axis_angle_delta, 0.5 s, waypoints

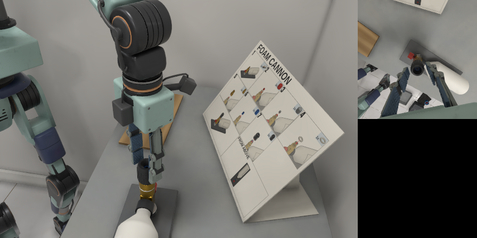R 628 102 176, 0 1 -100, 99 -14 0, 52. Camera 951 -175 620, -52 59 -61, 73 68 4

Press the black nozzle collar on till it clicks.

position: 0.0 0.0 3.5; rotation: -0.99 0.01 -0.13 0.5; gripper: 6.0
